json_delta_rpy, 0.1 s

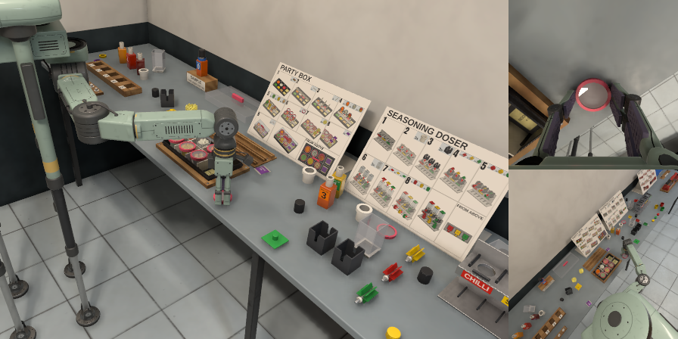R 546 -524 20, 0 0 -100, -47 -88 0, 58. Base. Camera 63 -1466 819, 44 71 -55, 87 -49 7

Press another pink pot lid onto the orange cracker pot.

{"arm": {"grip": 0.33}}
